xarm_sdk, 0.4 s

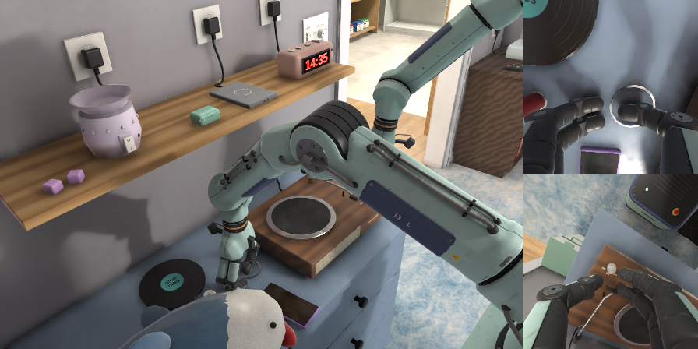R 593 -168 139, 11 5 -99, -45 89 0, 23, tips 0 -24 177, 15 22 178, -15 22 178. L 706 253 3, 0 0 -100, 30 -95 0, 19, tips 0 22 159, 15 -19 160, -15 -19 160. Camera 94 720 802, 62 -57 -53, -71 -70 -7
right.set_servo_cartesian([593.3, -167.9, 139.0, -179.9, 7.0, -153.0])
right.set_gripper_position(129)
right.move_thumb(0.0, -23.7, 176.5)
right.move_index(15.2, 21.9, 177.8)
right.move_middle(-15.2, 21.9, 177.8)
left.set_servo_cartesian([706.4, 253.0, 3.1, 179.9, 0.1, 17.3])
left.set_gripper_position(105)
left.move_thumb(0.0, 21.9, 158.7)
left.move_index(15.2, -19.5, 160.3)
left.move_middle(-15.2, -19.4, 160.4)

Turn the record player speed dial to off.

right.set_servo_cartesian([592.0, -168.0, 125.9, -179.9, 7.0, -153.0])
right.set_gripper_position(131)
right.move_thumb(0.0, -24.5, 176.8)
right.move_index(15.2, 22.3, 177.9)
right.move_middle(-15.2, 22.3, 177.9)
left.set_gripper_position(112)
left.move_thumb(0.0, 22.8, 158.8)
left.move_index(15.2, -20.2, 160.3)
left.move_middle(-15.2, -20.1, 160.4)
